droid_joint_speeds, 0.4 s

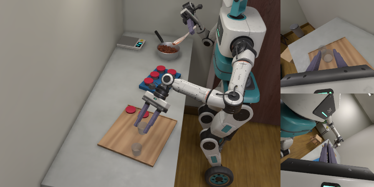R joints 14 27 15 131 -61 96 101, 287 -108 291, -10 98 -19, 69 21 69, 3. L joints 40 72 -42 104 -148 83 80, 523 563 115, 44 56 -70, 79 -61 0, 51. Torso joints 360. Base. Camera 428 1506 1091, 8 -77 -63, -99 -11 1

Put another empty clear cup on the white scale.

[0.00, 0.00, 0.01, 0.00, 0.01, 0.00, 0.00, 1.00, 0.01, -0.01, 0.00, 0.00, 0.00, 0.01, -0.01, 0.62, 0.000, 0.000, 0.000, -0.215]
